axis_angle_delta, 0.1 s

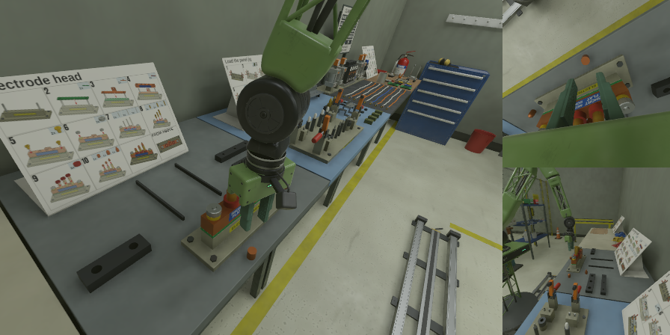R 641 180 93, 0 0 -100, 21 98 0, 34. Base. Camera 460 468 446, 49 -68 -55, -76 -64 12

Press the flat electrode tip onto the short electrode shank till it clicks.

position: -0.7 0.1 -2.5; rotation: 0.00 0.01 1.00 4.2
base: 0.0 0.0 0.0
